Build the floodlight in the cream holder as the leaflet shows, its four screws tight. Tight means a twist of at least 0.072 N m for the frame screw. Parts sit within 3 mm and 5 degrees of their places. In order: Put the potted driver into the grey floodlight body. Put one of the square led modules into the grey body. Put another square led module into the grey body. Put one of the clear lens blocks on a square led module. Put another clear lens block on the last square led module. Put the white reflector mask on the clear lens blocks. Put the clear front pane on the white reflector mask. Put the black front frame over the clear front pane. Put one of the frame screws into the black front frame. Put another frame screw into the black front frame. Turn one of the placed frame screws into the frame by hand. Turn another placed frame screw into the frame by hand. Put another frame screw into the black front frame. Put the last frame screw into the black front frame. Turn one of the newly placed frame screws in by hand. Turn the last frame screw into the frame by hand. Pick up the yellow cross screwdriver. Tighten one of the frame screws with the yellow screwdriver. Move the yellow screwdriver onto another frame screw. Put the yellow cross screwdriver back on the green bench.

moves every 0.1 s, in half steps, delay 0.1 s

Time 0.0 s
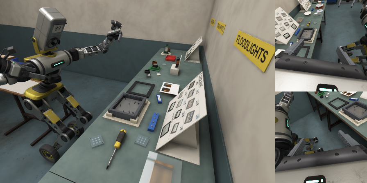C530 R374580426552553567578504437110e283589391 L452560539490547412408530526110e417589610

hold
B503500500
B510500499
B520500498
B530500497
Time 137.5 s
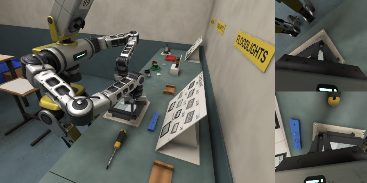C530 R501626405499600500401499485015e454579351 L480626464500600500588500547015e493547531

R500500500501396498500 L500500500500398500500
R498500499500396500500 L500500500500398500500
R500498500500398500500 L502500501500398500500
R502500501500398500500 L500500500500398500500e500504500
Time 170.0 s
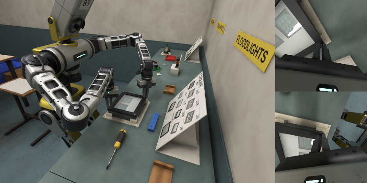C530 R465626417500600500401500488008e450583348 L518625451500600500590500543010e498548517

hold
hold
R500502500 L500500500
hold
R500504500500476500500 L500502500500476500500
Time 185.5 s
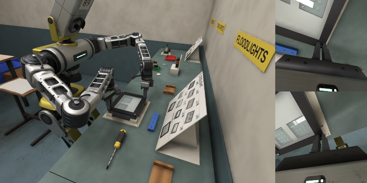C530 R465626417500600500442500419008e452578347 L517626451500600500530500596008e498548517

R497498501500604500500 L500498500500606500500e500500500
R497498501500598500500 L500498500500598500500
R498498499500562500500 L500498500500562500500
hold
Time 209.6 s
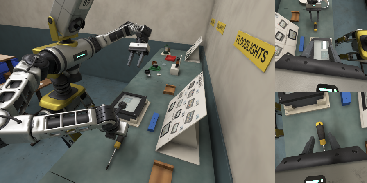C530 R485624367512587549597500476046e409573320 L497568437474573437412509547050e485534539

R499522504
R499538504
R501548504500502500500
R499550504
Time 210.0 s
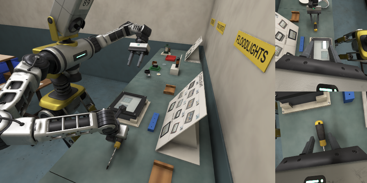C530 R484632368512587548597500475046e409575321 L497568437474573437412509547050e485534539

R499544502
R500530500
R500514500
R500504500
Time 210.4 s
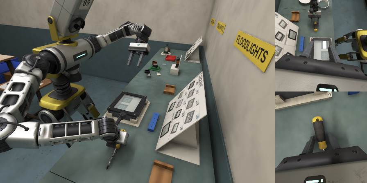C530 R484638368512587548597500475046e410578321 L497568437474573437412509547050e485534539

R500502500
hold
hold
hold
R500500500500500500460
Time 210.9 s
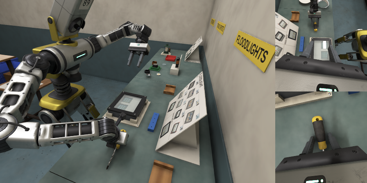C530 R484639368512587548597500475046e410578321 L497568437474573437412509547050e485534539

R500500500500500500460
R500500500500500500469
hold
R500494500
R500486500
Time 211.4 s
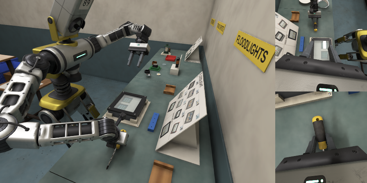C530 R484639369512587548597500475031e410578321 L497568437474573437412509547050e485534539

R501472503
R503456505503500499500
R503444516505502497500
R506438533511504493500
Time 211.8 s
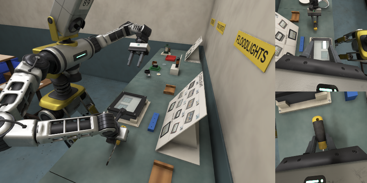C530 R485629370514586550597499474031e409575321 L497568437474573437412509547050e485534539

R507436557518506489500
R512434575525508487500e497490497
R512434588530508484500
R512432592533508483500
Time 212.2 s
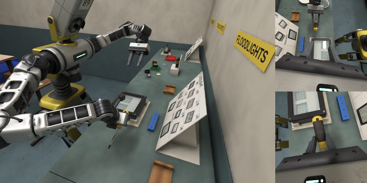C530 R487617383523576561595496469031e408574320 L497568437474573437412509547050e485534539

R512430592533508483500
R515430591533508483500
R513432590533508483500
R512432588531508483500
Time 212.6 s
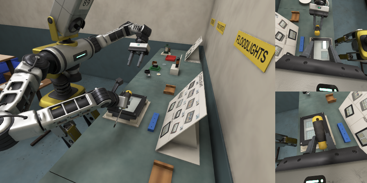C530 R489601404536555575592492462031e410576321 L497568437474573437412509547050e485534539

R512436581528508484500
R512440575528508486500
R508450561523506488500
R504466541515504492500
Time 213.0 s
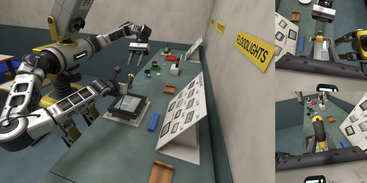C530 R492588421545534583589491455031e417579324 L497568437474573437412509547050e485534539

R501482521508502496500
hold
R502500501503500499500
hold
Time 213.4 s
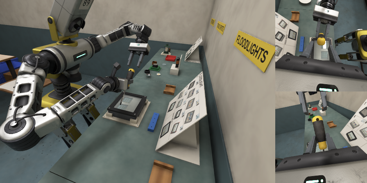C530 R492584426547528584588491453031e420581325 L497568437474573437412509547050e485534539

R500500500500500500500
hold
hold
hold
L497504497
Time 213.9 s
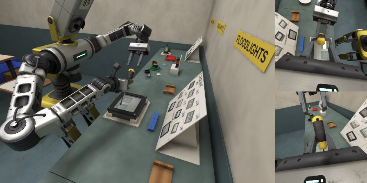C530 R492584426547528584588491453031e420581325 L497568437474573437412509547050e485534539

L495512490
L491522482
L489530475
L488532473500498500500
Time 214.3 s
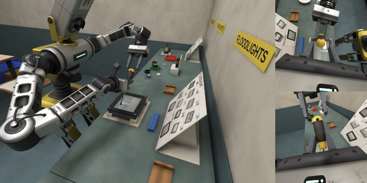C530 R492584426547528584588491453031e420581325 L496572434474573437412509547050e486534537

L489530475
L490524480
L493520483
L495514488
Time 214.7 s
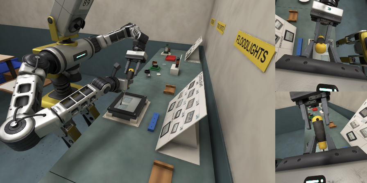C530 R492584426547528584588491453031e420581325 L493578429474573437412509547050e489535534

L496508492
hold
hold
L500500500500500500460
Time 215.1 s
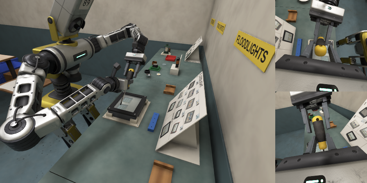C530 R492584426547528584588491453031e420581325 L493579428474573437412509547050e490535532

L500500500500500500460
L500500500502500501467
hold
hold
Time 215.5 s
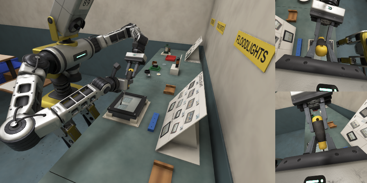C530 R492584426547527584588491453031e420581325 L493579428474573437412509547032e490535532

hold
R501500498498500499515
hold
hold
L500498500
